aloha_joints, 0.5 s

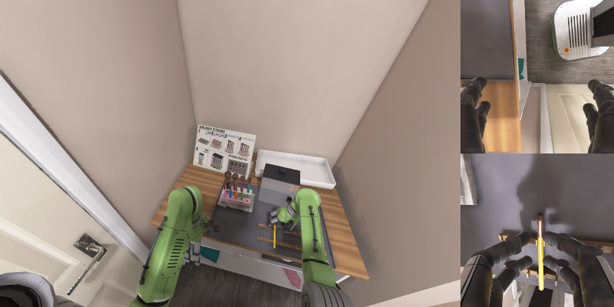R joints 10 -19 71 46 59 -121 134, 495 -194 868, 5 29 -95, -17 -94 -30, 14, tips 19 -15 146, 18 15 147, -18 15 146, -18 -15 146. L joints -11 -57 96 78 119 152 117, 365 131 987, 3 -5 -100, -98 20 -4, 126, tips 18 74 147, 18 -74 147, -18 -74 147, -18 74 147. Torso joints 747. Base. Camera 118 5 1606, 78 5 -62, 6 -100 0
[-0.195, -1.000, 1.680, 1.354, 2.084, 2.648, 2.048, 1.00, 0.018, 0.074, 0.147, 0.018, -0.074, 0.147, -0.018, -0.074, 0.147, -0.018, 0.074, 0.147, 0.175, -0.333, 1.242, 0.810, 1.033, -2.116, 2.341, 0.11, 0.019, -0.015, 0.146, 0.018, 0.015, 0.147, -0.018, 0.015, 0.146, -0.018, -0.015, 0.146, 0.747, 0.000, 0.000, 0.000]

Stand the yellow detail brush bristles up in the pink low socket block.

[-0.195, -1.000, 1.680, 1.354, 2.084, 2.648, 2.048, 1.00, 0.018, 0.074, 0.147, 0.018, -0.074, 0.147, -0.018, -0.074, 0.147, -0.018, 0.074, 0.147, 0.173, -0.315, 1.188, 0.806, 0.997, -2.055, 2.297, 0.11, 0.019, -0.015, 0.147, 0.018, 0.015, 0.147, -0.018, 0.014, 0.146, -0.018, -0.015, 0.146, 0.747, 0.000, 0.000, 0.000]
